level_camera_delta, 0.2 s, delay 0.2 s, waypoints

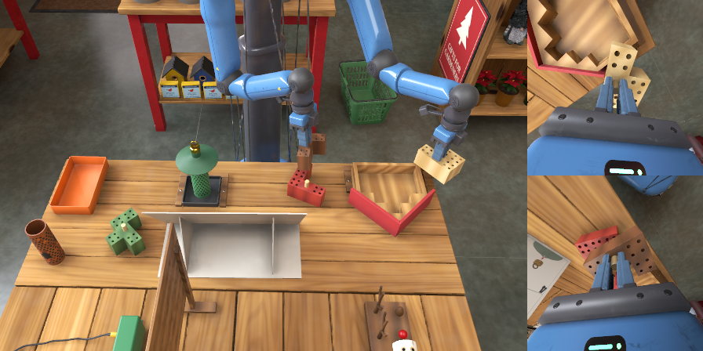R 130 1037 1044, 11 99 -10, 52 3 85, 13. L 534 1013 958, 0 100 0, 75 0 66, 13. Base. Camera 1201, 0 76 65, 100 0 0

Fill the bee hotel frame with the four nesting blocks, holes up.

R612488464504490504487 L501500500500501500487 B500500500
